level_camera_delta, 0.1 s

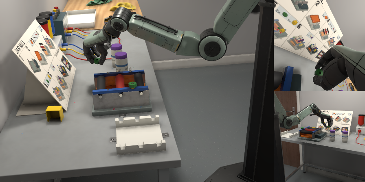R -198 524 1349, -2 94 35, -90 -18 41, 20, tips 20 37 148, 28 75 150, 5 77 150, -16 70 145. Base. Camera 646, -2 45 89, 100 5 0

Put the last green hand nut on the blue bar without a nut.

R542482476501482494485t502522493i499486496m501491497r500500500 B500500500
